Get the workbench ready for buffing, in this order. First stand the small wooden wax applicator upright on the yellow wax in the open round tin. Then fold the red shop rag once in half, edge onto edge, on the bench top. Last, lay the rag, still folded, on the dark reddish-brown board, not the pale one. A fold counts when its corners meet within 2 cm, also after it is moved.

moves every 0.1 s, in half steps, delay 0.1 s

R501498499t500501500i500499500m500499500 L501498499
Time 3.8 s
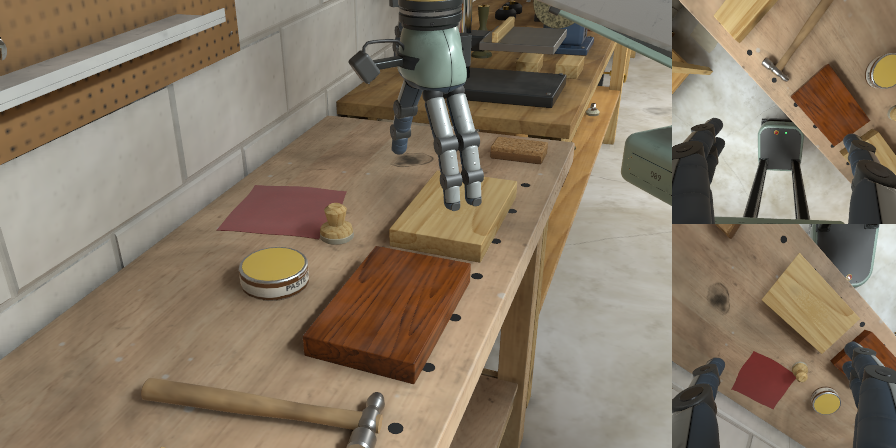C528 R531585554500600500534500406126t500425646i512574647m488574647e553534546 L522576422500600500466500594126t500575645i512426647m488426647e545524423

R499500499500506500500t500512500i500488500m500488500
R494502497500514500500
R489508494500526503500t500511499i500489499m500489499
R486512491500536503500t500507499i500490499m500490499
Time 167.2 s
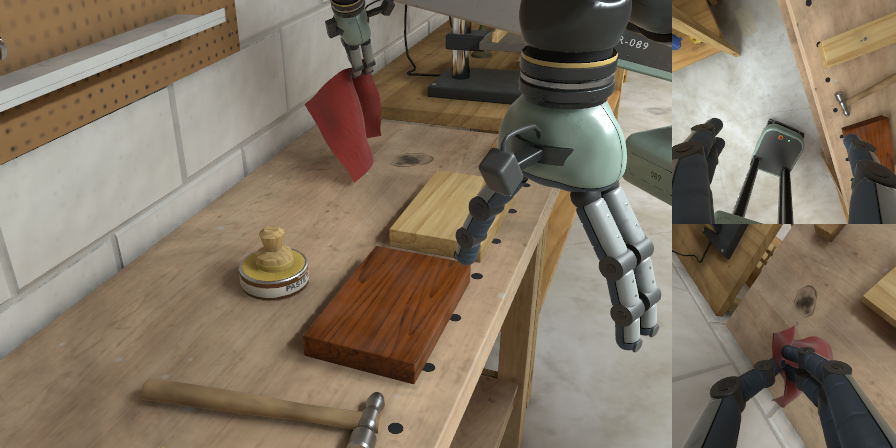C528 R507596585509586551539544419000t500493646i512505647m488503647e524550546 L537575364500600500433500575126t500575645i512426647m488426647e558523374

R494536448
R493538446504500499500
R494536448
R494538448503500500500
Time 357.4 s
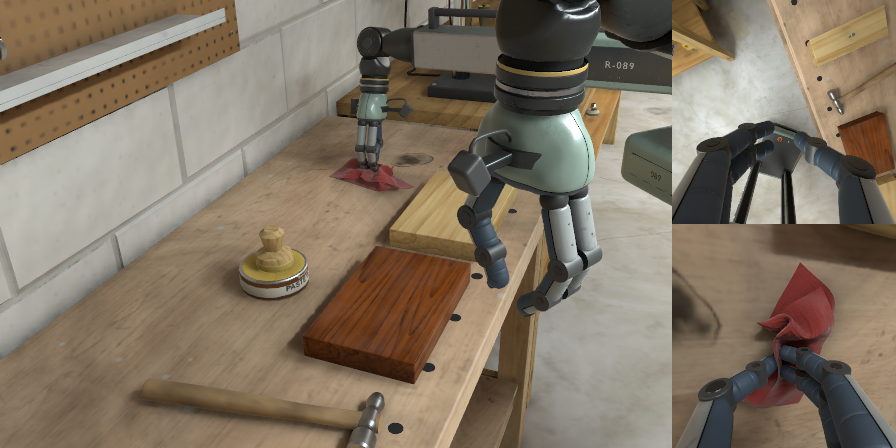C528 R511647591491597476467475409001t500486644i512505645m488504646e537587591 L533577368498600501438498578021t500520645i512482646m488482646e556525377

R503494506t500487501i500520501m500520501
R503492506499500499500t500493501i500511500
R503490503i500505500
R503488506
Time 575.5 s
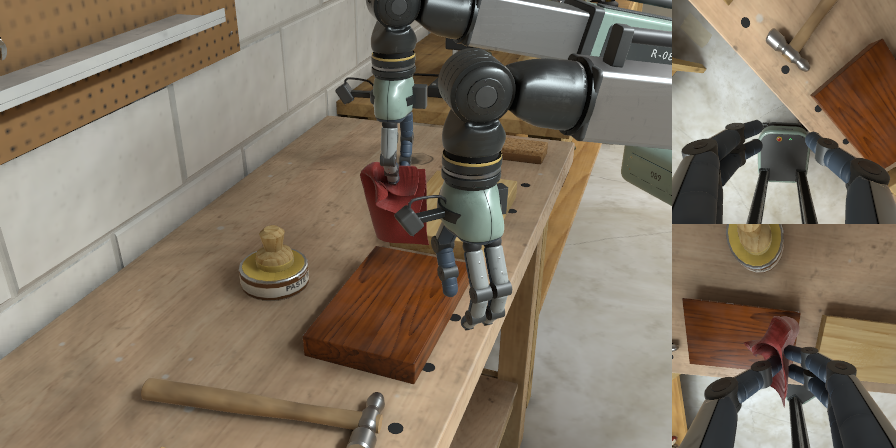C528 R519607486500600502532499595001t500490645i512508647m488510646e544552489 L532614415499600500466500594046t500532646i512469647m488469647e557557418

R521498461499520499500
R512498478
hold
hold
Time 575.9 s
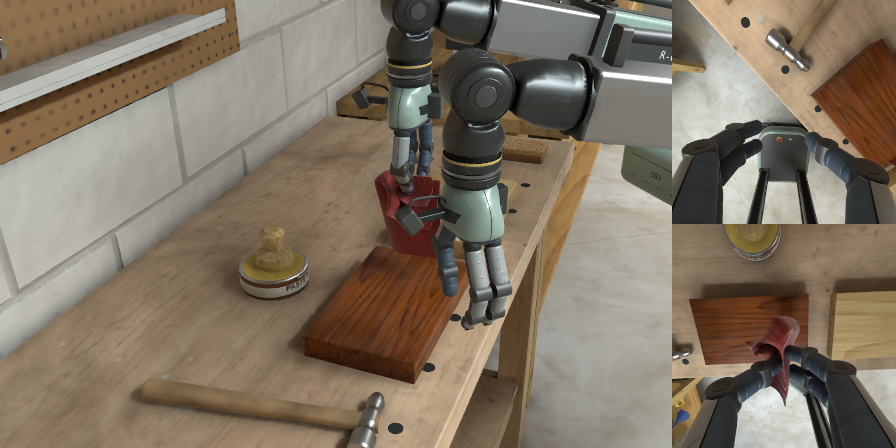C528 R522607480500600501542499591001t500490645i512508647m488510646e546552485 L532614416499600500466500594046t500532646i512469647m488469647e557557418

hold
hold
hold
hold
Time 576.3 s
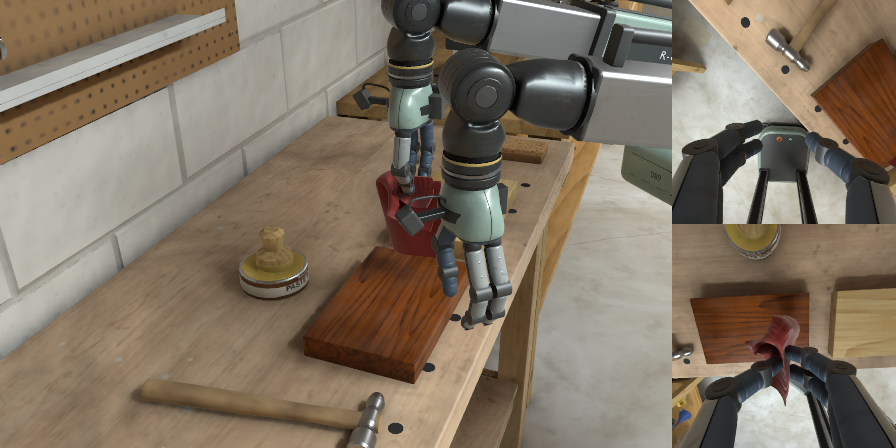C528 R523607480500600501542499591001t500490645i512508647m488510646e546552485 L532614416499600500466500594046t500532646i512469647m488469647e557557418

R500498503 L499498501
hold
hold
hold
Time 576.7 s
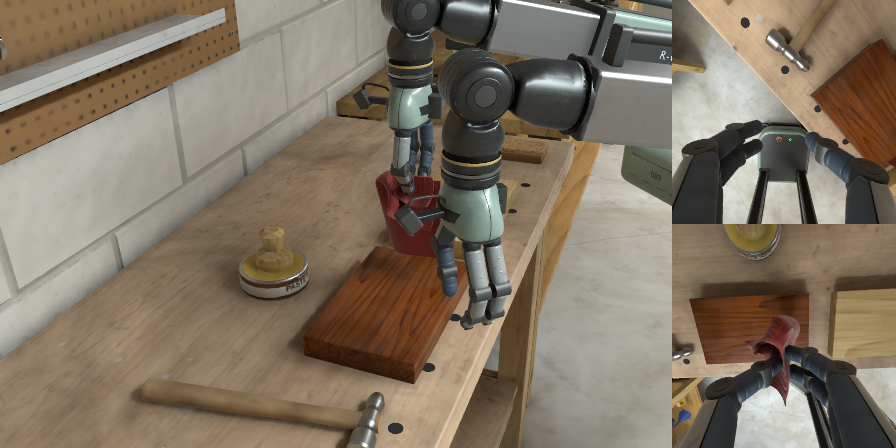C528 R522607480500600501542499591001t500490645i512508647m488510646e546552485 L531614416499600500466500594046t500532646i512469647m488469647e557557418

hold
hold
hold
hold
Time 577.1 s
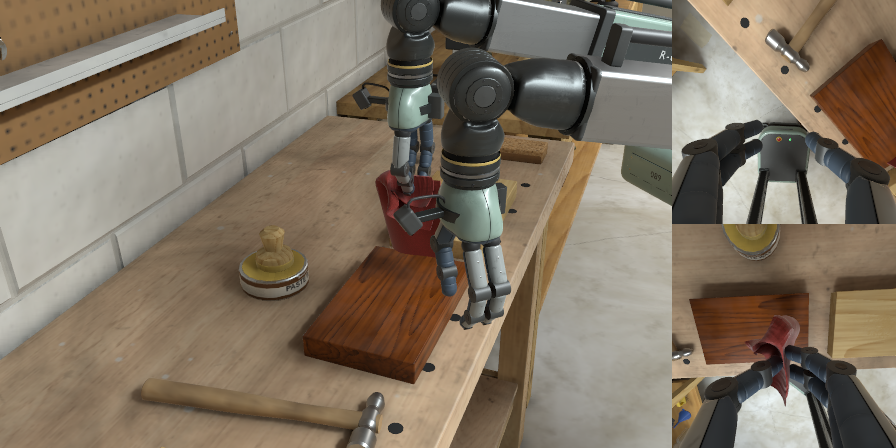C528 R522607480500600501542499591001t500490645i512508647m488510646e546552485 L531614416499600500466500594046t500532646i512469647m488469647e557557418

R503512503
R504526507
R503542503497500503500
R497548491491500505500
R489546474486500508500
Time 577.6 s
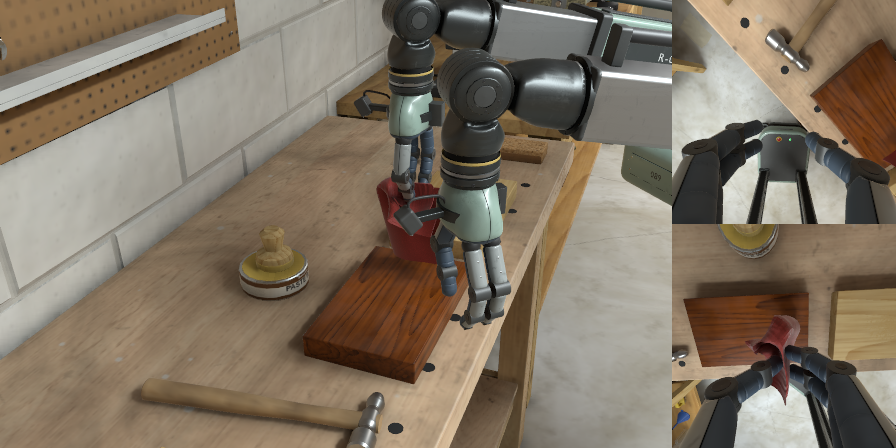C528 R523612481500600500542500591001t500490645i512508647m488510646e547557487 L531614416499600500466500594046t500532646i512469647m488469647e557557418

R484542463480500508500
R480534456477500511500
R479532451474500511500
R477530450471502513500
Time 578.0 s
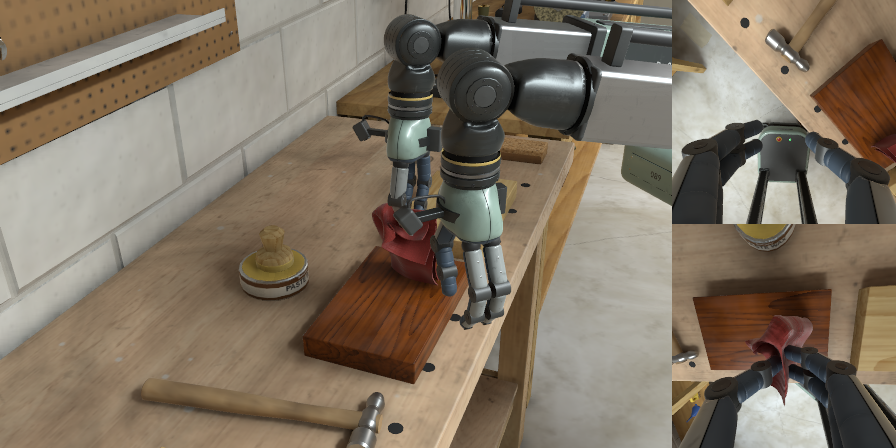C528 R520620474494599489542513590001t500490645i512508647m488510646e547563487 L531614416499600500466500594046t500532646i512469647m488469647e557557418

R477530450470502515500
R477528450470500515500
R477526450470500515500
R477522450471500513500
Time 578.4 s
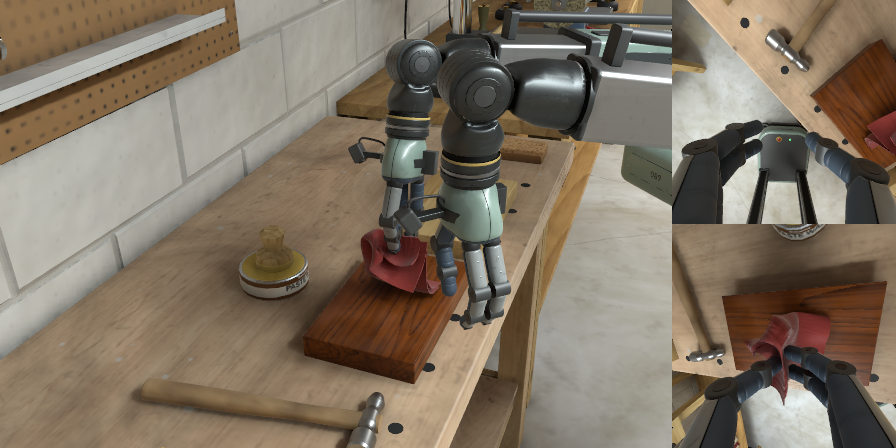C528 R515625465487595472540531586001t500490645i512508647m488510646e548570488 L531614416499600500466500594046t500532646i512469647m488469647e557557418

R477520453471500513500
R479516454474500513500
R480514456476500512500
R484510463480500511500
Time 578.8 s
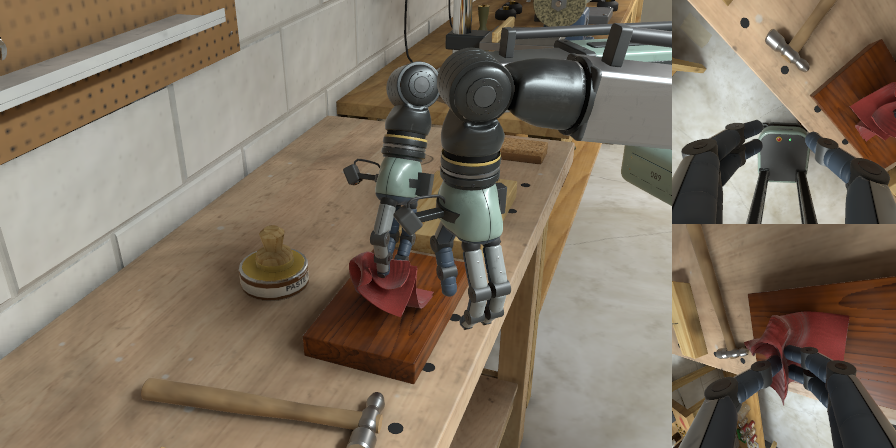C528 R511629456479588457537548579001t500490645i512508647m488510646e548576488 L531614416499600500466500594046t500532646i512469647m488469647e557557418

R488508470484500507500
R493504484490500504500
R497500491
hold
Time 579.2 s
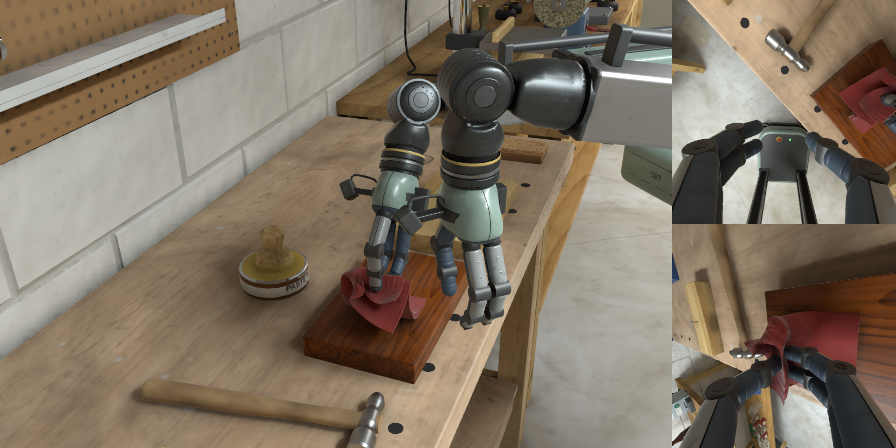C528 R509630451476583449535556575001t500490645i512508647m488509646e548579488 L531614416499600500466500594046t500532646i512469647m488469647e557557418

hold
R503504503504500499500
R504512507510500496500
R505518511517500492500
R507520513523500489500
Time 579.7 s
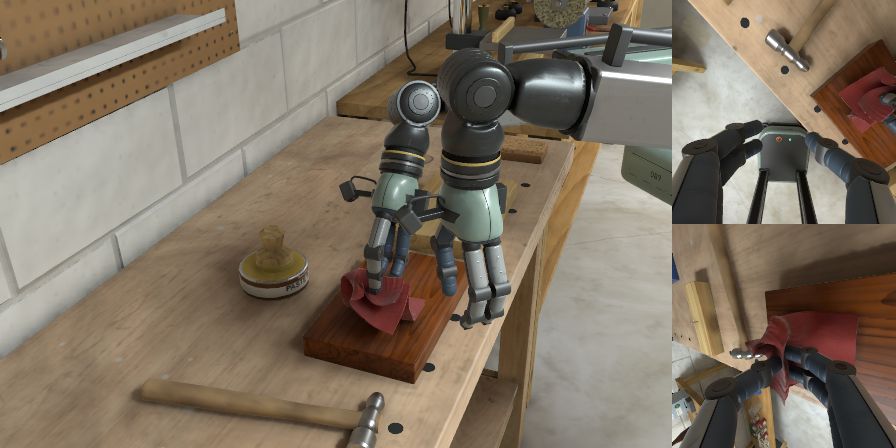C528 R509631452477585452536553577001t500490645i512508647m488509646e548580487 L531614416499600500466500594046t500532646i512469647m488469647e557557418

R508518514529500487500
R509514516530500485500
R508508517530500485500
R507506516527500488500
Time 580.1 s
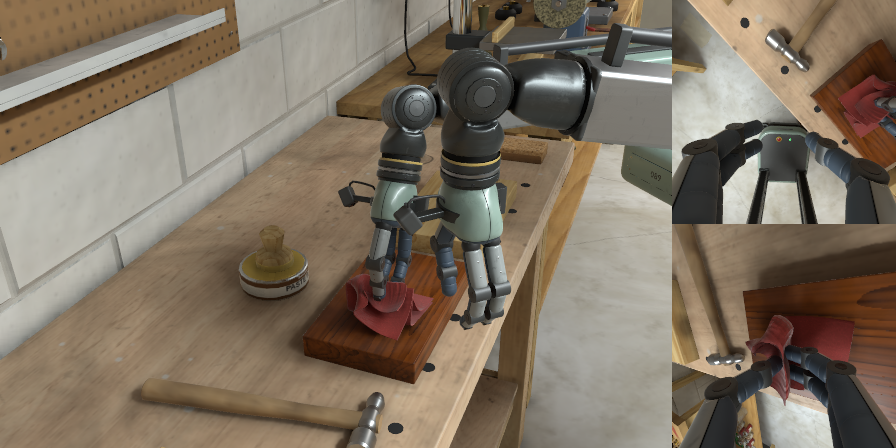C528 R511635455484593466539537584001t500490645i512508647m488510646e544578482 L531614416499600500466500594046t500532646i512469647m488469647e557557418

R505504511521500491500
R504504507516500493500
R503500503510500496500
hold
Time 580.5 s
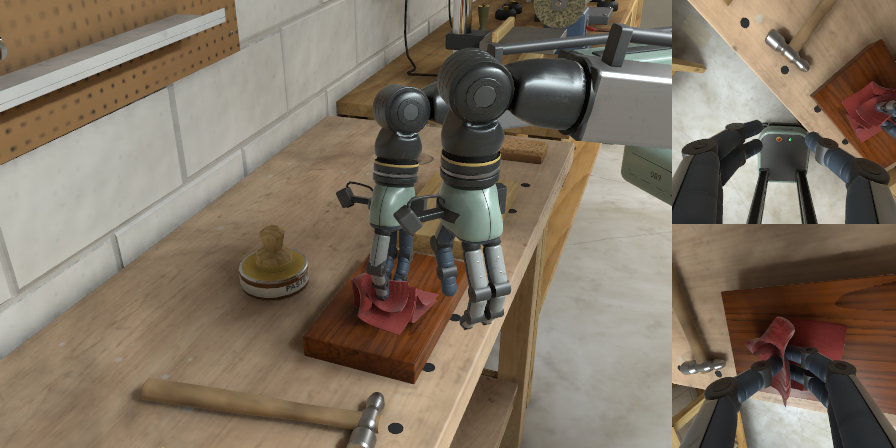C528 R512636457489597478541524588001t500490645i512508647m488510646e542577478 L531614416499600500466500594046t500532646i512469647m488469647e557557418

hold
hold
R501484504506500497500
R503468509511500495500
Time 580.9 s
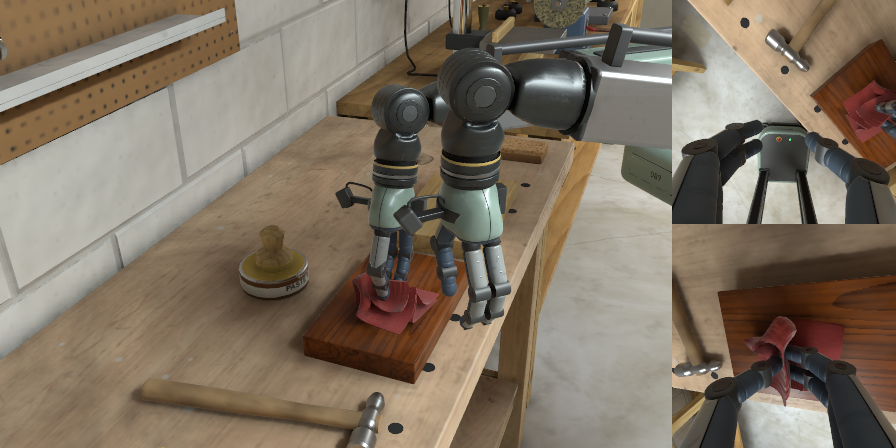C528 R512636457490597480541523588001t500490645i512508647m488510646e542577477 L531614416499600500466500594046t500532646i512469647m488469647e557557418

R504444518519500491500
R505428526523500489500
R510420537521500491500
R514420547519500491500
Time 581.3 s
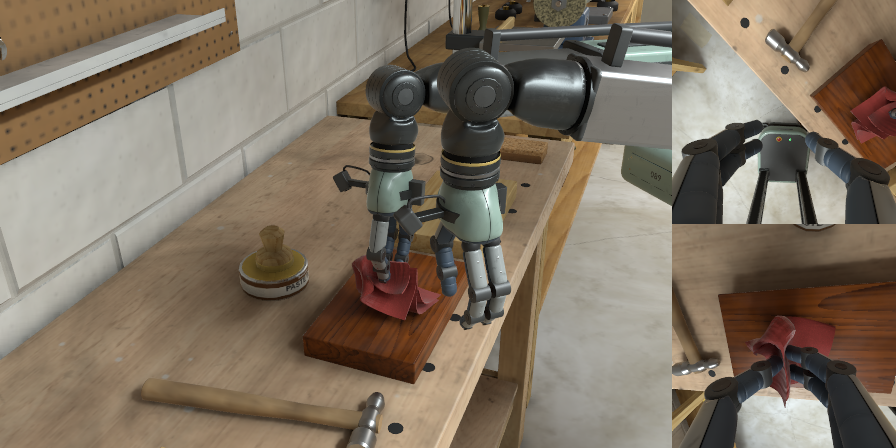C528 R513627461495599490542511590001t500490645i512508647m488510646e539567475 L531614416499600500466500594046t500532646i512469647m488469647e557557418

R520426556514500492500
R521432563513500493500
R528448567510500496500
R531464573
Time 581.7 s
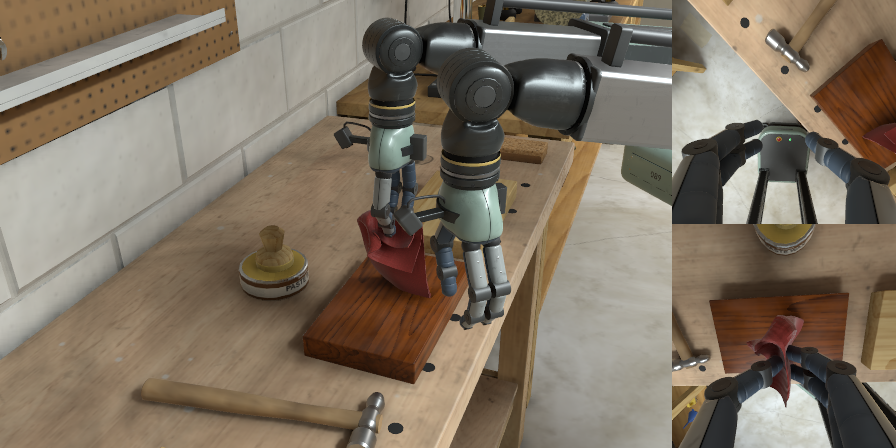C528 R516614471499600499542501591001t500490645i512508647m488510646e541557479 L531614416499600500466500594046t500532646i512469647m488469647e557557418

R535482574504500499500
R533490573
R529496563501500499500
R523498550
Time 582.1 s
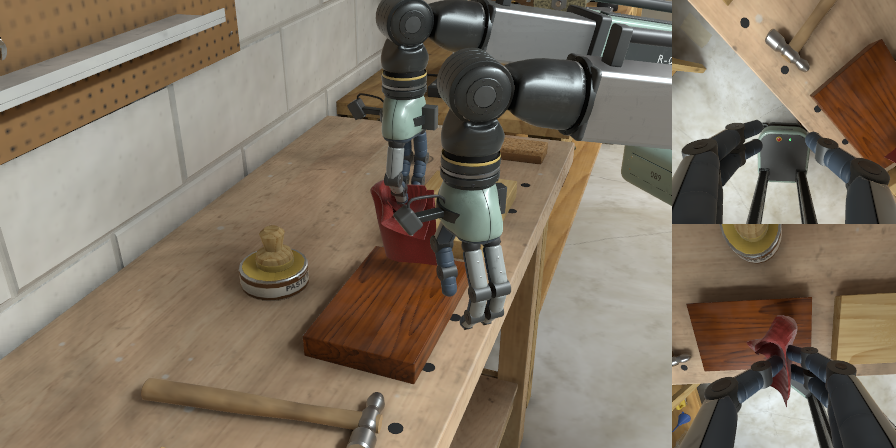C528 R522611484500600501542499591001t500490645i512508647m488510646e546555489 L531614416499600500466500594046t500532646i512469647m488469647e557557418

R515498530
hold
hold
hold
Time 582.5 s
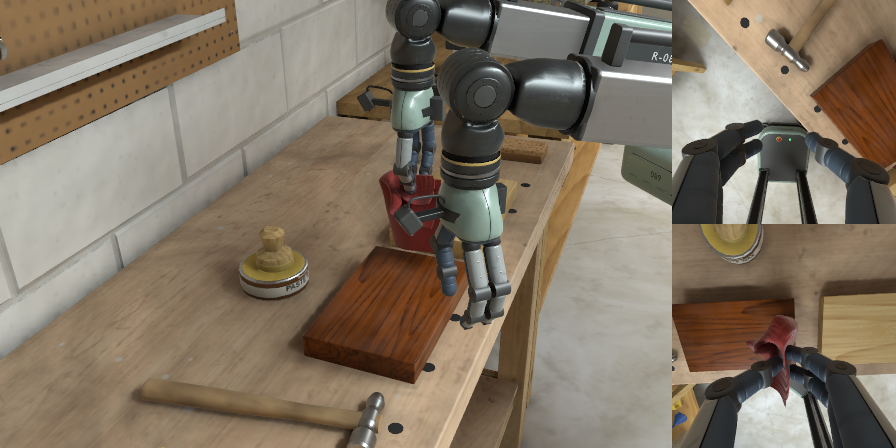C528 R524611489500600501542499591001t500490645i512508647m488510646e548555493 L531614416499600500466500594046t500532646i512469647m488469647e557557418

hold
hold
R501514499
R499528496
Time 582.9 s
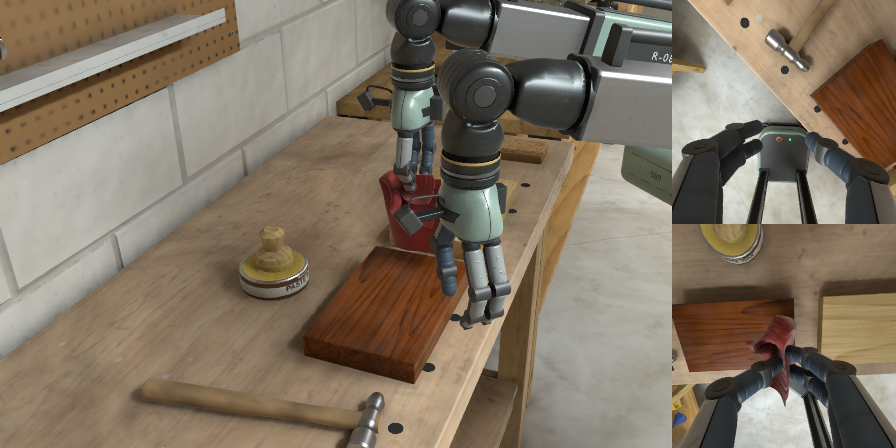C528 R524611489500600501542499591001t500490645i512508647m488510646e548556492 L531614416499600500466500594046t500532646i512469647m488469647e557557418

R495538486499500501500
R489540474496500501500
R485538464494500503500
R481536460490500504500
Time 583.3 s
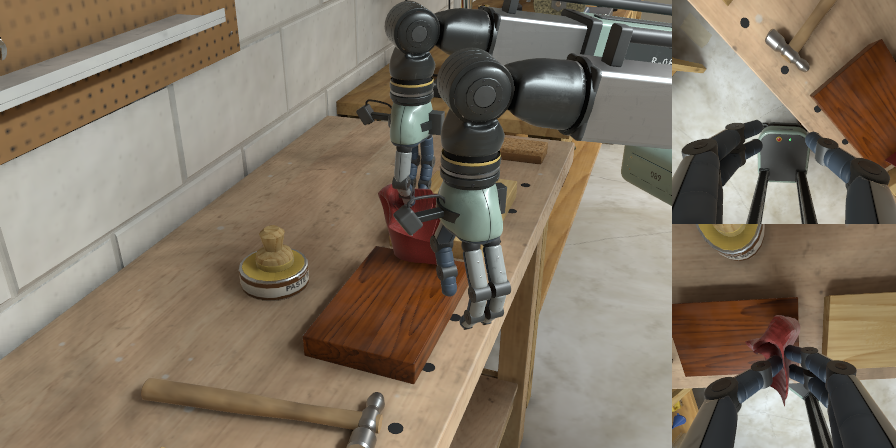C528 R523617486499600500542500591001t500490645i512508647m488510646e547561490 L531614416499600500466500594046t500532646i512469647m488469647e557557418

R481534457487500507500
R481534460483500508500
R483534461477500511500
R484534463473500512500
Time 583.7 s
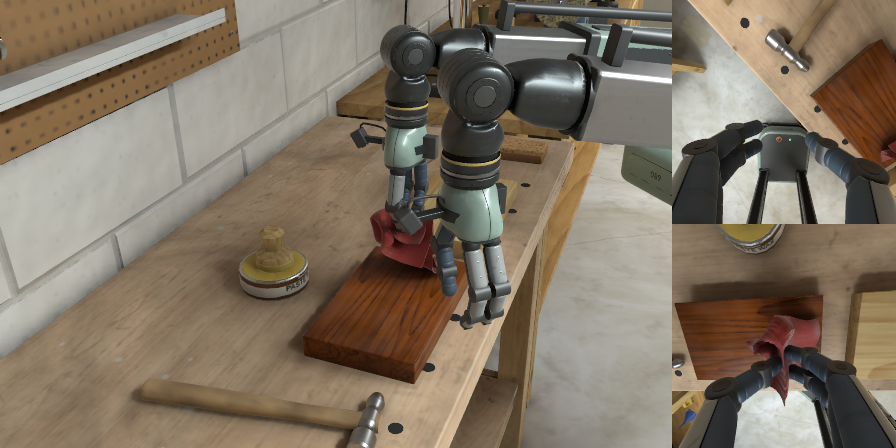C528 R519624479496600492542509590001t500490645i512508647m488510646e546567489 L531614416499600500466500594046t500532646i512469647m488469647e557557418

R484534463471500513500
R485532464471500513500
R485532467474500513500
R487530471476500512500
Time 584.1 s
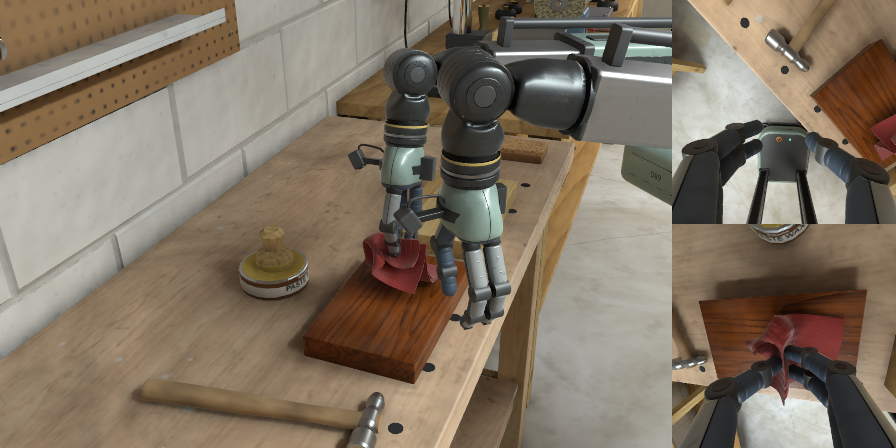C528 R516630472489596476541527587001t500490645i512508647m488510646e548574492 L531614416499600500466500594046t500532646i512469647m488469647e557557418

R488526476481500509500
R491520479486502508500
R495512486
R499504493496500501500
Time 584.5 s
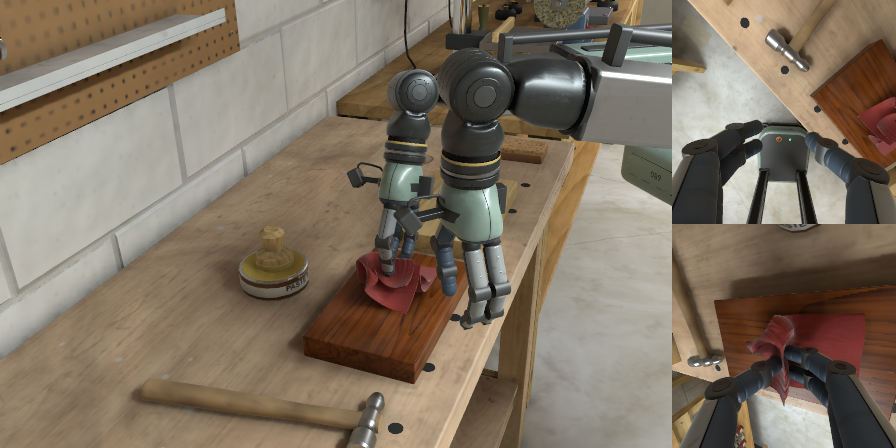C528 R514635467483592466539538584001t500490645i512508647m488510646e549579493 L531614416499600500466500594046t500532646i512469647m488469647e557557418

hold
hold
hold
hold
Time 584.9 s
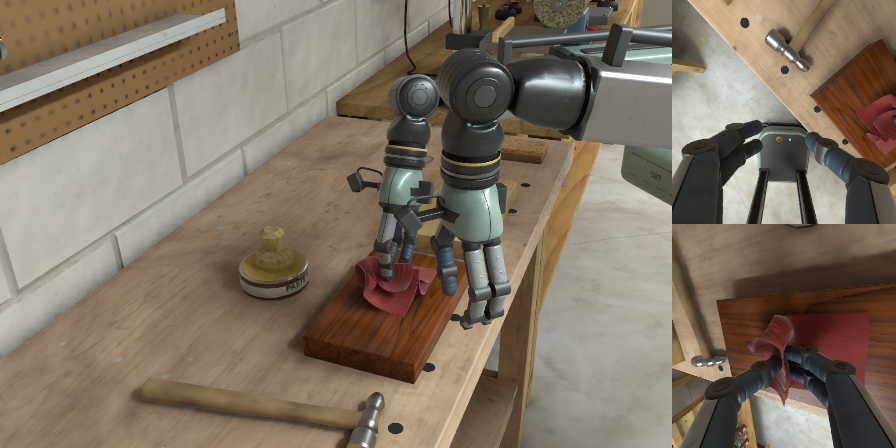C528 R514635467483592464539539583001t500490645i512508647m488510646e549579493 L531614416499600500466500594046t500532646i512469647m488469647e557557418

hold
R499504496504500499500
R497510491510500496500
R495516486517500492500
R493516484524500488500
R492516483532500484500
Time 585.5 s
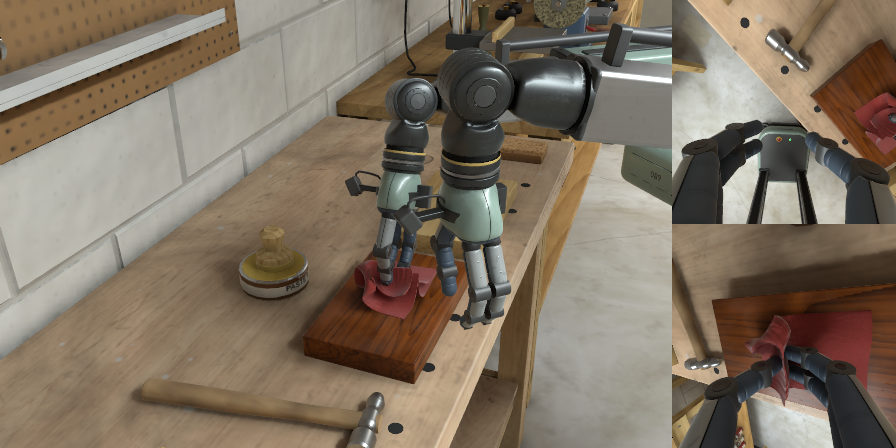C528 R513637466486595471540533586001t500490645i512508647m488510646e546579488 L531614416499600500466500594046t500532646i512469647m488469647e557557418

R493514484537500484500
R495512486536500485500
R496508490531500487500
R496506493524500488500
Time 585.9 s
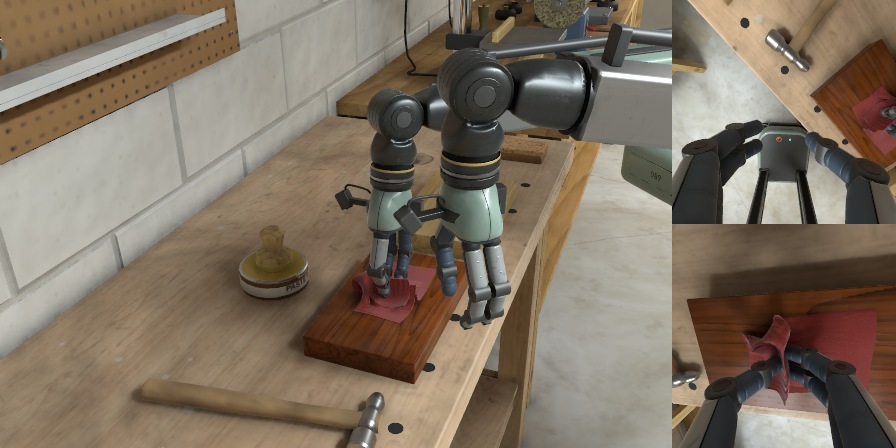C528 R512640463495599491542511590001t500490645i512508647m488510646e539579476 L531614416499600500466500594046t500532646i512469647m488469647e557557419

R497504494519500491500
hold
hold
hold
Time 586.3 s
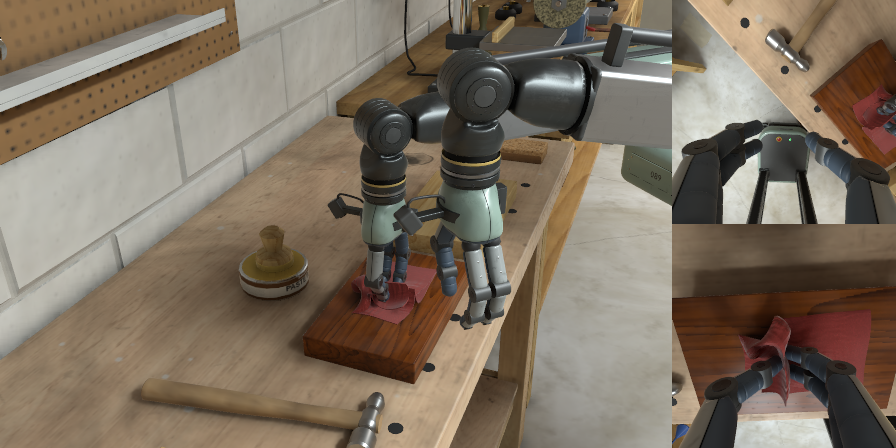C528 R512640463500600501542499591001t500491645i512508647m488510646e535579471 L531614416499600500466500594046t500532646i512469647m488469647e557557418

hold
hold
R501502499
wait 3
R500502500t500492500i500505500m500505501
hold
Rt500491501
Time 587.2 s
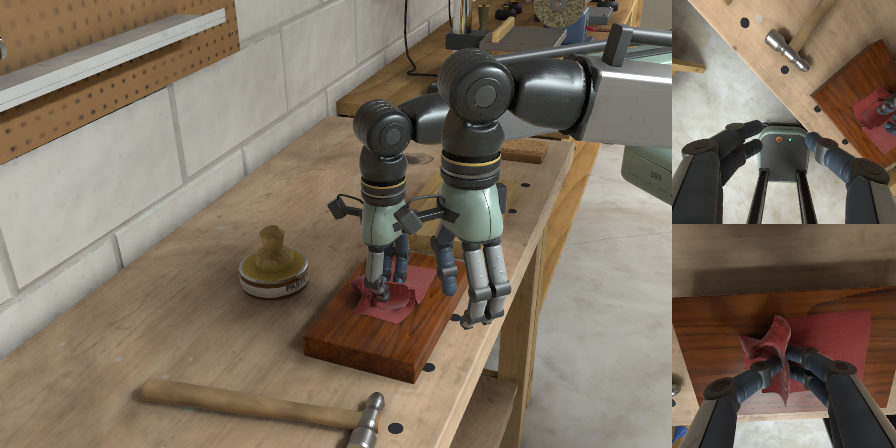C528 R512641463500600501542499591007t500487644i512510646m488512646e535580471 L531614416499600500466500594046t500532646i512469647m488469647e557557418

Rt500489502i500505501
Rt500489501i500504500
Rt500489501
Rt500489501
